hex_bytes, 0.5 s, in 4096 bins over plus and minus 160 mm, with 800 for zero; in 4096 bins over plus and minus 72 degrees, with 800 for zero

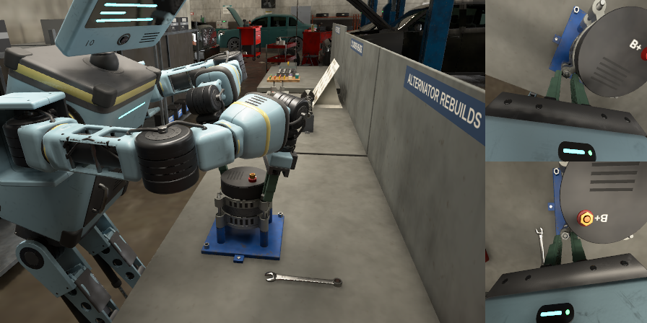R 52 396 755, -21 98 -1, -5 0 100, 18. L -58 396 885, 21 98 2, 6 1 -100, 19. Base. Camera 1397, -1 38 92, 100 2 0

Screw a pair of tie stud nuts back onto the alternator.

8197B38086E57FBD27FFA8207B28136DF803D33FFF800800800
